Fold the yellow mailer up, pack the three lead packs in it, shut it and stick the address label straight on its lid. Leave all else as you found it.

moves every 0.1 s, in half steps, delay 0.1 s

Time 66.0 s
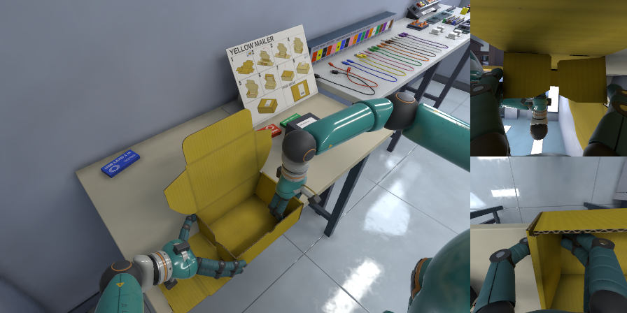C543 R536649365502600502425503434031t500480645i512528646m488527647e601590396 L490642335569543558436500577126t500596630i512422644m488420643e482583244

R507498505495500507500t500524488i500479493m500478492 L496468457494488493500i500487491
R507498503493500506500t500518491i500484495m500483494 L515460452492486492500m500494496
R505498504492500508500t500514494i500486496m500485495 L523462455490488492500t500498501
R503498503492500508500 L516476472493494495500t500496504
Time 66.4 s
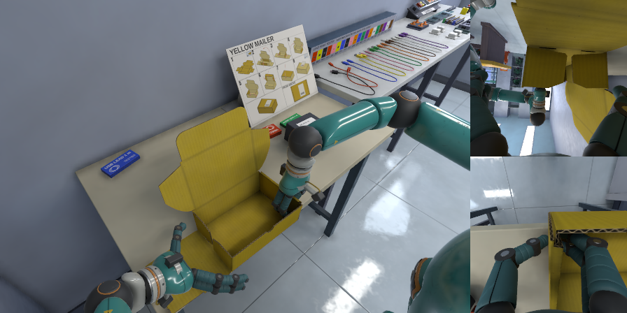C543 R537648365497600497425496435004t500493640i512515643m488514643e605591399 L490635325566542563429507570126t500601626i512406634m488405633e486580234

R501498503493500506500i500486495m500486495 L506492492499498497500t500494505m500501500
R500500500495500507500t500514494m500485494
R500500500494500508500i500485494m500484494
R502498501492500508500 Lt500499501
